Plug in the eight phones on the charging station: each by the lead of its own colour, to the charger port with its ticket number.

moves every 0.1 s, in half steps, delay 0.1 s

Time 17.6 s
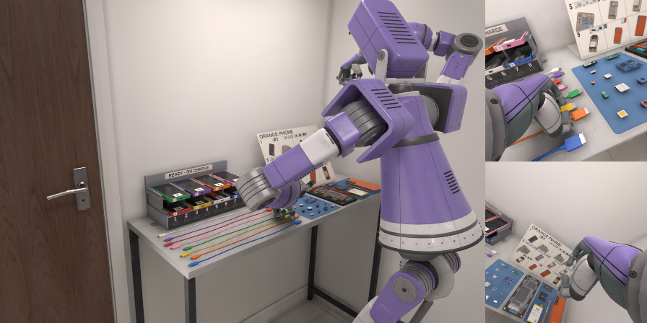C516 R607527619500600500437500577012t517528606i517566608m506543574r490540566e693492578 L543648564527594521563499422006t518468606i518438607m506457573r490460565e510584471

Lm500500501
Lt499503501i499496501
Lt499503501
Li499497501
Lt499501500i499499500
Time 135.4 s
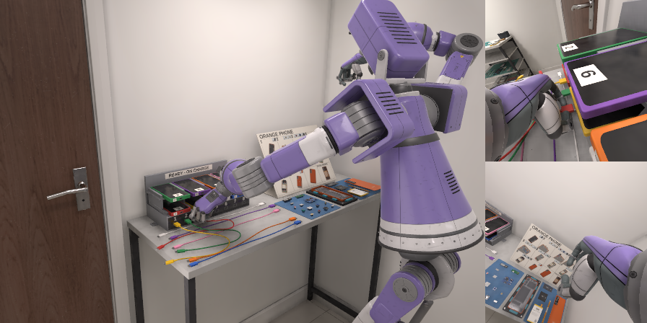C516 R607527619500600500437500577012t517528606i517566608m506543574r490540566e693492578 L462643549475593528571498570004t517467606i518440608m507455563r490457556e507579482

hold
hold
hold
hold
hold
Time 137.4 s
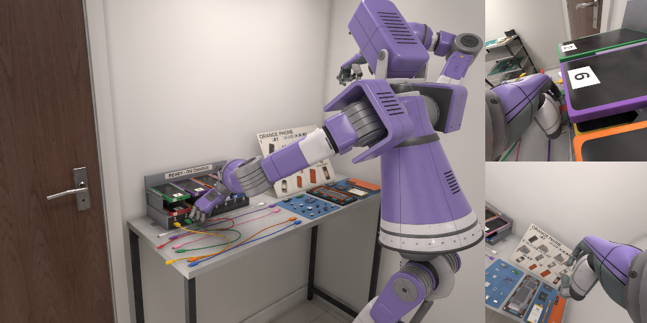C516 R607527619500600500437500577012t517528606i517566608m506543574r490540566e693492578 L461644550474593525566498575003t515466605i518441608m507455563r490457556e508580487

L490498511502498501500
hold
hold
hold
hold
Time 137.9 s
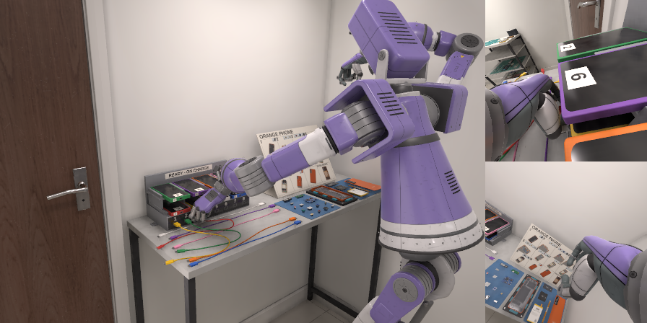C516 R607527619500600500437500577012t517528606i517566608m506543574r490540566e693492578 L460644550473593525565498576003t515466605i518441608m507455563r490457556e508580488

hold
Lt506484492i504517489
L495496507500502500500t502494497i501507496
L497496503500510500500t500501500i500499500
L500498500499518497500
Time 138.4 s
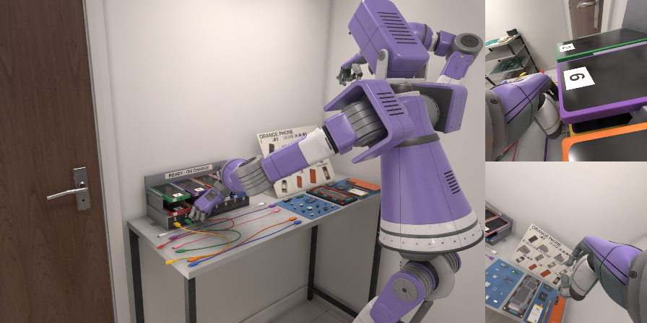C516 R607527619500600500437500577012t517528606i517566608m506543574r490540566e693492578 L460643551474593526567498574004t514466606i518440609m507455563r490457556e508580487

L505502491497522497500t500503501i500499500
L512504485497522497500t500503501i500498500
L519506477t500503501e492492463
L520506473t500502499i500497500
L514504484t500500499i499497500m500501502r500501502
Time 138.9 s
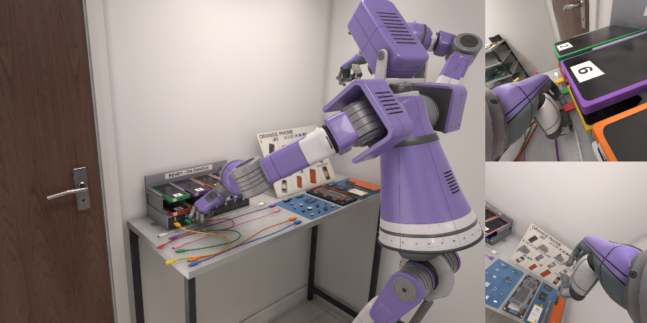C516 R607527620500600500437500577012t517528606i517566608m506543574r490540566e693492578 L463644547479594527577498564009t514470607i518437609m507455562r490457556e506578479

L506502496t502499499i500499499m500501506r500501505
Lt502499500r500503506
Lm500500506r500502506
Lt501500501m499500506r500501505
Lr500500504
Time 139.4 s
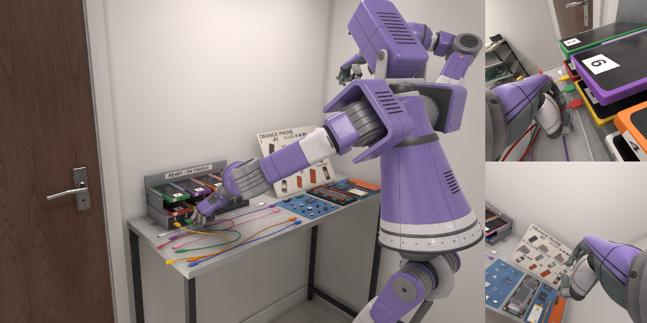C516 R607527620500600500437500577012t517528606i517566608m506543574r490540566e693492578 L464645546479594527577498564008t516470606i518436608m507456570r490460563e506579478

Lm500500503
Lt501500500
Lt501495500i500505500
L497500501
Li500505500
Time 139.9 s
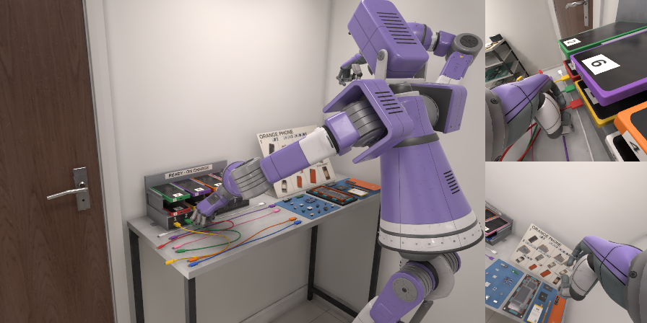C516 R607527620500600500437500577012t517528606i517566608m506543574r490540566e693492578 L464645546480594527576498564005t518467607i518438608m507456574r490460566e506579478

L497500501i501504500
L499500502
L499500504t500499500i500502500
L497500503t500501499i500501499
L496500505500496500500t501496497i501506497m500500499r500500499
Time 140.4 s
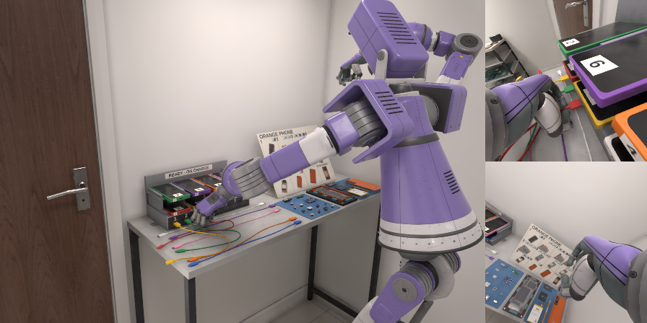C516 R607527619500600500437500577012t517528606i517566608m506543574r490540566e693492578 L464645546480594527576498564000t518464607i519443608m507456574r490460566e506579479

L495500509500490500500t500500499i500501500m500500501r500500501
L492500510500486500500t500496498i500504498m500500499r500500499
L490498511500486500500t501495498i501505498m500500497r500500497
L488498515502486501500
L487498519502486501500t502496499m500500497r500500497
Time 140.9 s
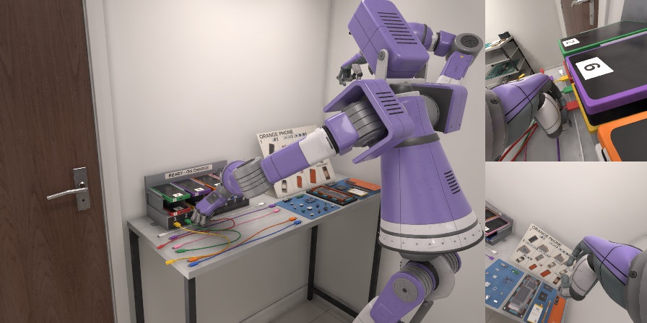C516 R607527619500600500437500577012t517528606i517566608m506543574r490540566e693492578 L463645547477594525569498572000t516462604i519446606m507456572r490460564e508580484

L486498521500488500500i500504499m500500497r500500497
L485494520500492500500t502499501i500502500m500500497
L485496520t503500501m500500497r500500497
Li500502500m500500497r500499498
Lt503501501i500501500m500500499r500498499
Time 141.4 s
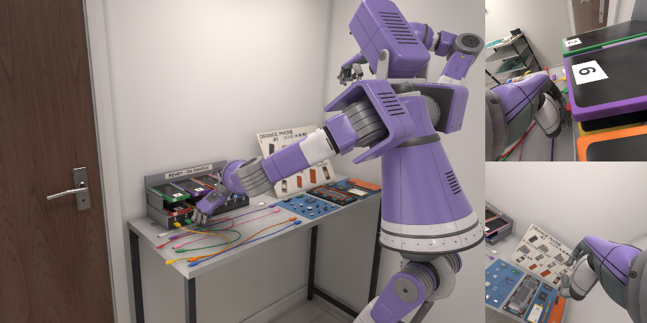C516 R608526619500600500437500577012t517528606i517566608m506543574r490540566e693492578 L462645548475594522563498578000t514461604i519446607m507456567r490460559e509581487

Lm500500501r500499501
Lt503502502m500500503r500500503
L488496515502506501500i500500501
L493496508502514501500t503506502i499496501r500501503
L497498503500518500500t503510503i499491501m499500502r500501504
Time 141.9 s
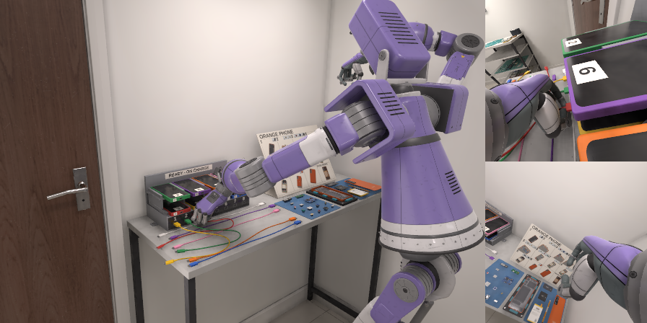C516 R607526619500600500437500577012t517528606i517566608m506543574r490540566e693492578 L462645548475594524565498576000t514461604i519445607m507456569r490459561e508580485

L501498498500518500500t503511502i499490500r500501504
L500498494498514499500i499491501m500500502r500500503
Li499496500m500500502
Li500499500m500500504
L502500501
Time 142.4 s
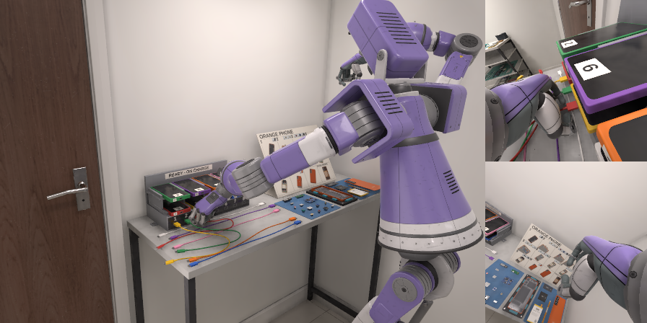C516 R607527619500600500437500577012t517528606i517566608m506543574r490540566e693492578 L463645547478594526573498568013t518472607i517433608m506456572r490460566e507580481

Li500501500
L503490497
L510470491500504500500e488482479
L519460488500512500500
L530466487500524500500
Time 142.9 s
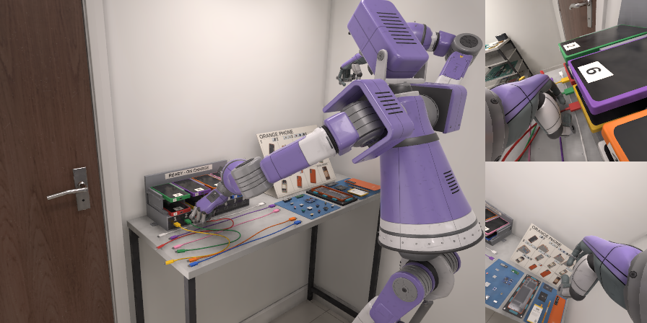C516 R607527620500600500437500577012t517528606i517566608m506543574r490540566e693492578 L465640546479594527575498566013t518473607i517434608m506456574r490460566e505577477

L538476488500532500500
L543480492500536500500
L549484494501538498500
L554488497501536498500
L556492503500536500500
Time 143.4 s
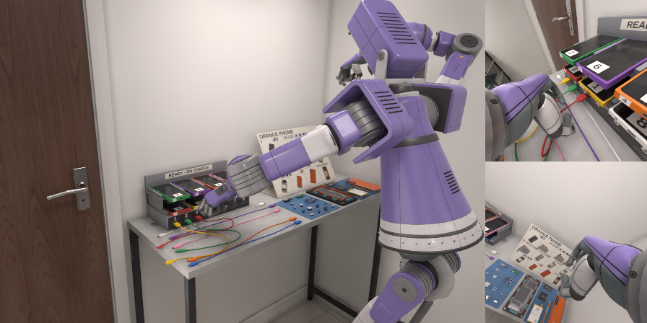C516 R607527619500600500437500577012t517528606i517566608m506543574r490540566e693492578 L478634544489594532593498537013t518473607i517434608m506456574r490460566e504572464

L559496506500536500500
L564496510501536498500e498486480
L564496510500536500500
L564496511500536500500
L568498511501536498500
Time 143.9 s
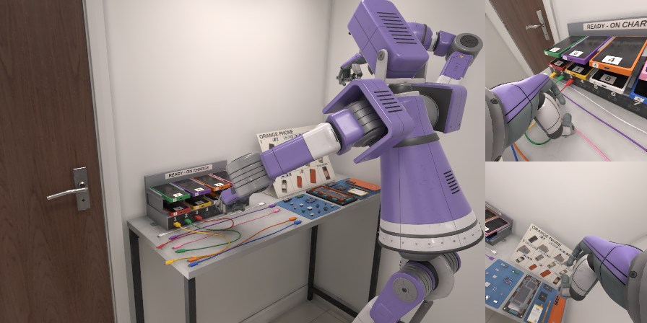C516 R607527620500600500437500577012t517528606i517566608m506543574r490540566e693492578 L494633546499594534600498507013t518473607i517434608m506456574r490460566e504570459

L566498510501536498500
L566498510500536500500
L566498512500536500500
L566498512500536500500
L566498512501536498500e499498504
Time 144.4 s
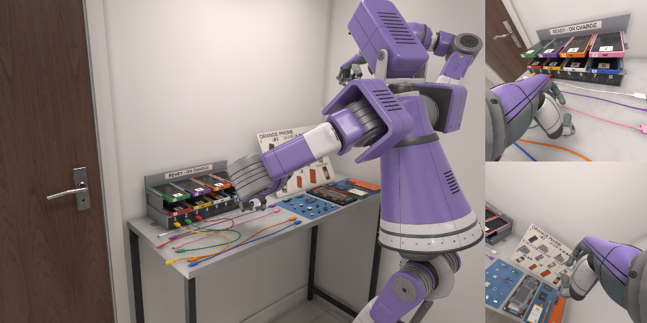C516 R607527620500600500437500577012t517528606i517566608m506543574r490540566e693492578 L515632549512594532595498470013t518473607i517434608m506456574r490460566e505571457

L566496512501536498500e498498506
L566498512500536500500e500502506
L566502512500536500500e501506509
L561506513501536498500e501508511
L557514513501536498500e500510513
